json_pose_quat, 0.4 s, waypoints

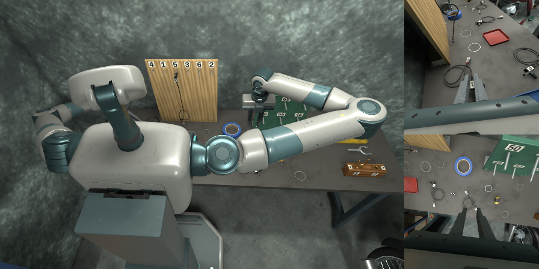R 405 -387 307, 0 0 -100, 0 -100 0, 30. L 604 254 53, -11 -69 -72, -99 16 0, 14. Base. Camera -282 -230 1131, 60 7 -80, 6 -100 -5
{"right": {"position": [0.405, -0.387, 0.307], "rotation": [0.000, -1.000, -0.001, 0.000], "gripper": 0.030}, "left": {"position": [0.604, 0.254, 0.053], "rotation": [0.285, 0.602, -0.704, 0.245], "gripper": 0.014}, "base": [0.000, 0.000, 0.000]}

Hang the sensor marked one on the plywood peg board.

{"right": {"position": [0.404, -0.387, 0.307]}, "left": {"position": [0.590, 0.240, 0.158], "rotation": [0.176, 0.748, -0.590, 0.248], "gripper": 0.000}}
